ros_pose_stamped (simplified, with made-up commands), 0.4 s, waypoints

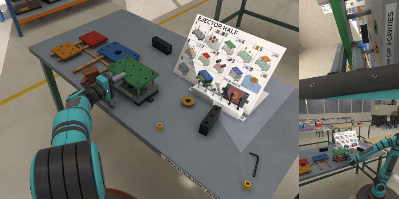R 374 393 106, 97 26 1, 1 0 -100, 12. Base. Camera 25 -404 793, 38 62 -69, 86 -51 1
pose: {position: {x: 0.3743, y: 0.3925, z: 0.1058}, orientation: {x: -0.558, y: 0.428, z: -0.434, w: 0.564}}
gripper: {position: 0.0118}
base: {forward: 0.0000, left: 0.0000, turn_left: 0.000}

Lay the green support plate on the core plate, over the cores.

pose: {position: {x: 0.3747, y: 0.3926, z: 0.0774}, orientation: {x: -0.557, y: 0.424, z: -0.434, w: 0.568}}
gripper: {position: 0.0009}
base: {forward: -0.0001, left: 0.0004, turn_left: 0.000}
